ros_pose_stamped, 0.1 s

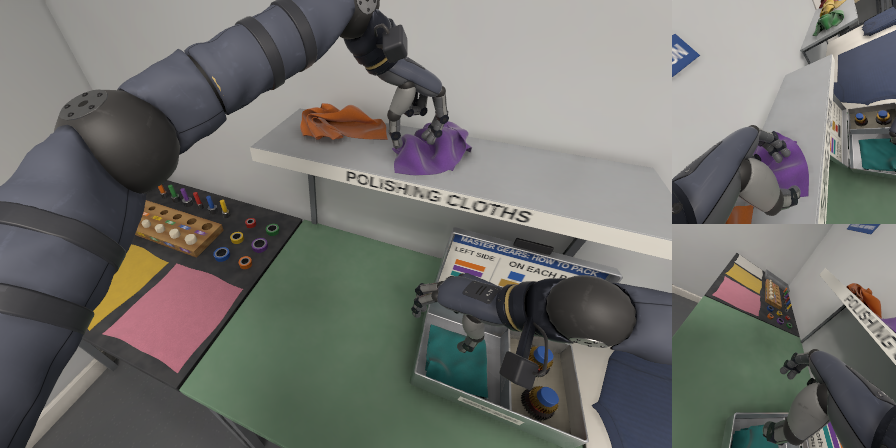R 381 -179 253, 7 6 -100, 73 67 9, 70, tips 15 4 124, 24 89 125, 7 89 125, -10 41 66, -21 39 59. L 607 -135 484, 1 -6 -100, -27 96 -7, 42, tips 15 -18 124, 24 -76 125, 6 -75 125, -10 -40 66, -22 -39 60. Head 0 43. Camera 133 0 721, 73 0 -68, 0 -100 0
right_pose: {position: {x: 0.3806, y: -0.1791, z: 0.2526}, orientation: {x: 0.401, y: 0.915, z: 0.039, w: 0.019}}
right_gripper: {position: 0.0703}
right_thumb: {thumb_x: 0.0153, thumb_y: 0.0039, thumb_z: 0.1240}
right_index: {index_x: 0.0240, index_y: 0.0892, index_z: 0.1252}
right_middle: {middle_x: 0.0067, middle_y: 0.0892, middle_z: 0.1250}
right_ring: {ring_x: -0.0098, ring_y: 0.0406, ring_z: 0.0656}
right_little: {little_x: -0.0211, little_y: 0.0394, little_z: 0.0593}
left_pose: {position: {x: 0.6071, y: -0.1352, z: 0.4840}, orientation: {x: -0.134, y: 0.990, z: -0.032, w: 0.003}}
left_gripper: {position: 0.0418}
left_thumb: {thumb_x: 0.0151, thumb_y: -0.0185, thumb_z: 0.1242}
left_index: {index_x: 0.0237, index_y: -0.0756, index_z: 0.1250}
left_middle: {middle_x: 0.0060, middle_y: -0.0749, middle_z: 0.1249}
left_ring: {ring_x: -0.0101, ring_y: -0.0401, ring_z: 0.0664}
left_little: {little_x: -0.0215, little_y: -0.0391, little_z: 0.0597}
head: {pan: 0.000, tilt: 0.750}

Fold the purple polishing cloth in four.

right_pose: {position: {x: 0.3806, y: -0.1790, z: 0.2526}, orientation: {x: 0.401, y: 0.915, z: 0.039, w: 0.019}}
right_gripper: {position: 0.0701}
right_thumb: {thumb_x: 0.0154, thumb_y: 0.0037, thumb_z: 0.1242}
right_index: {index_x: 0.0240, index_y: 0.0894, index_z: 0.1252}
right_middle: {middle_x: 0.0065, middle_y: 0.0895, middle_z: 0.1248}
right_ring: {ring_x: -0.0099, ring_y: 0.0408, ring_z: 0.0655}
right_little: {little_x: -0.0209, little_y: 0.0395, little_z: 0.0593}
left_pose: {position: {x: 0.6154, y: -0.1434, z: 0.4778}, orientation: {x: -0.135, y: 0.990, z: -0.033, w: 0.005}}
left_gripper: {position: 0.0415}
left_thumb: {thumb_x: 0.0153, thumb_y: -0.0187, thumb_z: 0.1243}
left_index: {index_x: 0.0236, index_y: -0.0756, index_z: 0.1249}
left_middle: {middle_x: 0.0059, middle_y: -0.0745, middle_z: 0.1251}
left_ring: {ring_x: -0.0101, ring_y: -0.0402, ring_z: 0.0667}
left_little: {little_x: -0.0211, little_y: -0.0384, little_z: 0.0598}
